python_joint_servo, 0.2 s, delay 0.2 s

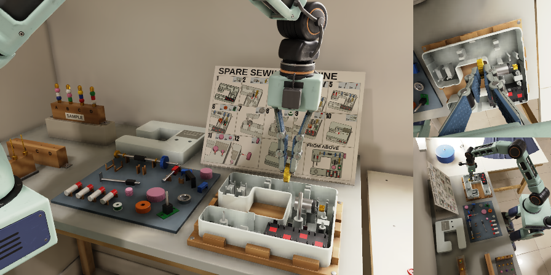R joints 41 43 17 83 -13 58 -37, 520 -288 132, -1 1 -100, 26 -97 -1, 9. Torso joints 360. Base. Camera -104 -544 449, 74 56 -37, 60 -80 -2
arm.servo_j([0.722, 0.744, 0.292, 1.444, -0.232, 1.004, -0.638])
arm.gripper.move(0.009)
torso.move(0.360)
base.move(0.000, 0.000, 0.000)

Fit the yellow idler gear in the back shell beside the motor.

arm.servo_j([0.773, 0.878, 0.271, 1.216, -0.239, 1.089, -0.745])
arm.gripper.move(0.000)
